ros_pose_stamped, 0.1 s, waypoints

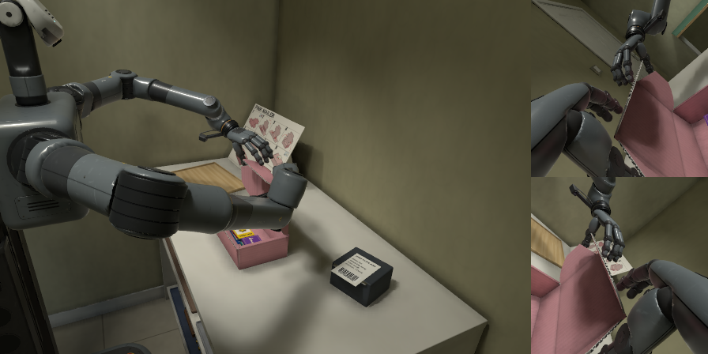R 615 -161 222, 38 40 -83, 27 82 51, 87, tips 17 -5 123, 28 98 125, 6 98 124, -17 98 121. L 620 65 219, 34 -44 -83, -19 84 -51, 87, tips 17 5 123, 28 -98 125, 6 -98 125, -17 -99 121. Base. Camera 180 -947 681, 39 82 -42, 91 -42 3
right_pose: {position: {x: 0.6150, y: -0.1612, z: 0.2220}, orientation: {x: 0.182, y: 0.940, z: 0.243, w: 0.156}}
right_gripper: {position: 0.0869}
right_thumb: {thumb_x: 0.0166, thumb_y: -0.0052, thumb_z: 0.1234}
right_index: {index_x: 0.0283, index_y: 0.0983, index_z: 0.1250}
right_middle: {middle_x: 0.0056, middle_y: 0.0983, middle_z: 0.1244}
right_ring: {ring_x: -0.0172, ring_y: 0.0982, ring_z: 0.1211}
left_pose: {position: {x: 0.6201, y: 0.0645, z: 0.2194}, orientation: {x: -0.138, y: 0.948, z: -0.251, w: 0.140}}
left_gripper: {position: 0.0868}
left_thumb: {thumb_x: 0.0170, thumb_y: 0.0049, thumb_z: 0.1234}
left_index: {index_x: 0.0283, index_y: -0.0985, index_z: 0.1247}
left_middle: {middle_x: 0.0056, middle_y: -0.0983, middle_z: 0.1248}
left_ring: {ring_x: -0.0172, ring_y: -0.0985, ring_z: 0.1212}
base: {forward: 0.0000, left: 0.0000, turn_left: 0.000}

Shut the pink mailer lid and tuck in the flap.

right_pose: {position: {x: 0.6157, y: -0.1610, z: 0.2226}, orientation: {x: 0.182, y: 0.940, z: 0.243, w: 0.156}}
right_gripper: {position: 0.0868}
right_thumb: {thumb_x: 0.0167, thumb_y: -0.0051, thumb_z: 0.1235}
right_index: {index_x: 0.0280, index_y: 0.0980, index_z: 0.1250}
right_ring: {ring_x: -0.0170, ring_y: 0.0986, ring_z: 0.1210}
left_pose: {position: {x: 0.6208, y: 0.0654, z: 0.2194}, orientation: {x: -0.139, y: 0.948, z: -0.251, w: 0.141}}
left_gripper: {position: 0.0855}
left_thumb: {thumb_x: 0.0171, thumb_y: 0.0048, thumb_z: 0.1234}
left_index: {index_x: 0.0280, index_y: -0.0977, index_z: 0.1246}
left_middle: {middle_x: 0.0056, middle_y: -0.0984, middle_z: 0.1248}
left_ring: {ring_x: -0.0168, ring_y: -0.0987, ring_z: 0.1211}
base: {forward: -0.0001, left: 0.0000, turn_left: -0.001}
